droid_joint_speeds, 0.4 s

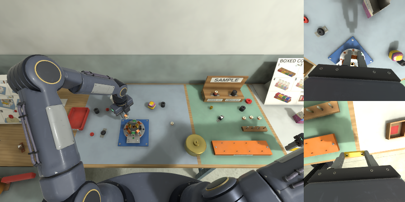R joints 61 44 -5 64 -7 54 -55, 300 -702 888, 0 0 -100, -10 -99 0, 63. L joints 2 49 10 97 -42 44 83, 492 152 892, 1 0 -100, 71 -71 0, 18. Torso joints 584. Base. Head 0 52. Camera 47 -2 1591, 61 0 -79, 0 -100 0

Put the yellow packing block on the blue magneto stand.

[-0.33, -0.47, -0.02, 0.84, -0.18, -0.32, 0.37, 0.51, 0.03, 0.19, -0.06, 0.00, -0.15, -0.18, 0.11, 0.91, 0.001, 0.000, 0.000, 0.000, 0.00, 0.00]
